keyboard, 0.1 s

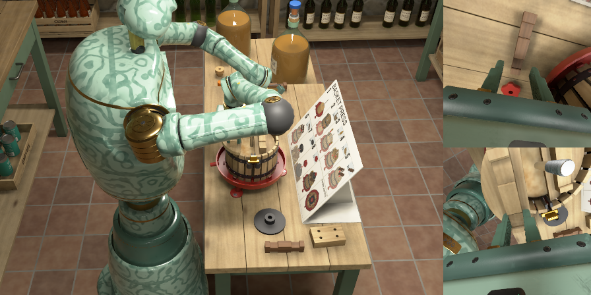R 25 1145 1208, -1 100 -1, 99 1 -12, 22. L 114 1285 1448, 0 100 0, 4 0 -100, 46. Base. Camera 1366, -1 70 71, 100 1 0

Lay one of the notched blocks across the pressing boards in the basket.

R> d7 f4 w5 q2 x21
